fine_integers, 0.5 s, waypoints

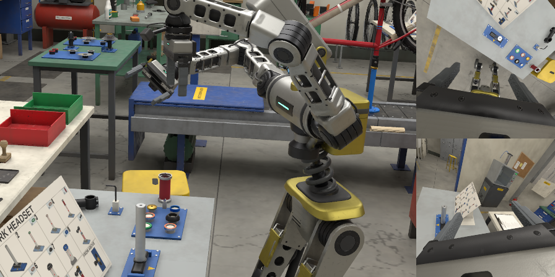R 472 -279 1184, 75 64 -16, 59 -55 59, 110. L 462 105 1284, 0 0 -100, 0 -100 0, 110. Base. Camera 856 1611 1662, -29 -90 -31, -96 29 5
47223,-27851,118377,-18504,-14797,-20084,11000,46202,10499,128440,31412,9,2,11000,0,0,0

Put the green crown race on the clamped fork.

49320,-25572,108794,-22065,-3112,-16907,11000,46218,10492,128444,31416,6,5,11000,2,-5,-5
